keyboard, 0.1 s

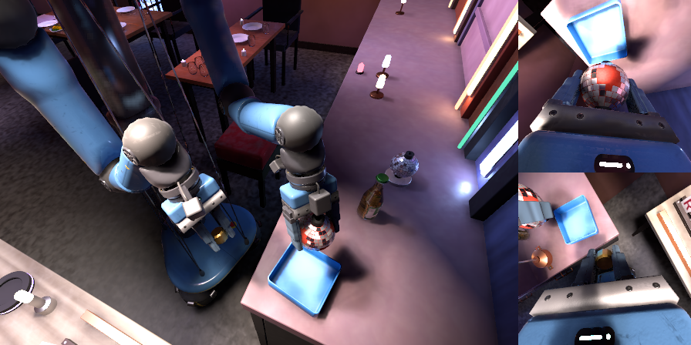R -100 450 238, 36 90 -25, -72 10 -69, 29. L 89 470 252, 17 92 -35, 90 0 43, 76. Base. Camera 659, -4 74 67, 100 5 0

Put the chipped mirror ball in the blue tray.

R> x29 L> a2 f11 s6 x7
